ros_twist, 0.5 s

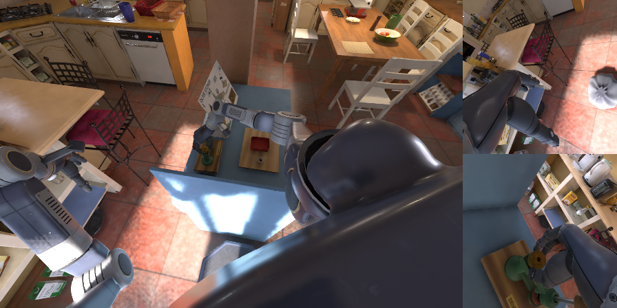R 565 -217 993, 0 0 -100, 17 99 0, 30, tips 15 23 124, 24 69 126, 6 68 125, -10 43 56, -22 42 51. L 545 190 1209, 0 0 -100, -100 0 0, 96, tips 15 12 123, 21 -106 124, 4 -106 125, -13 -107 122, -28 -104 102. Base. Head -36 56. Camera 93 -42 1662, 46 -33 -83, -58 -81 0

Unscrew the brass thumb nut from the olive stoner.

right_twist: {linear: {x: -0.001, y: -0.001, z: -0.001}, angular: {x: -0.02, y: 0.01, z: -1.41}}
right_gripper: {position: 0.039}
right_thumb: {thumb_x: 0.001, thumb_y: -0.010, thumb_z: 0.000}
right_index: {index_x: 0.001, index_y: 0.011, index_z: 0.000}
right_middle: {middle_x: 0.000, middle_y: 0.009, middle_z: 0.001}
right_ring: {ring_x: 0.000, ring_y: 0.000, ring_z: 0.000}
right_little: {little_x: 0.000, little_y: 0.000, little_z: 0.000}
left_twist: {linear: {x: 0.000, y: -0.001, z: 0.000}, angular: {x: 0.00, y: 0.00, z: 0.00}}
left_gripper: {position: 0.096}
left_thumb: {thumb_x: 0.000, thumb_y: 0.000, thumb_z: 0.000}
left_index: {index_x: 0.000, index_y: 0.000, index_z: 0.000}
left_middle: {middle_x: 0.000, middle_y: 0.000, middle_z: 0.000}
left_ring: {ring_x: 0.000, ring_y: 0.000, ring_z: 0.000}
left_little: {little_x: 0.000, little_y: 0.000, little_z: 0.000}
cmd_vel: {linear: {x: 0.000, y: 0.000}, angular: {z: 0.000}}
head: {pan: 0.00, tilt: 0.00}
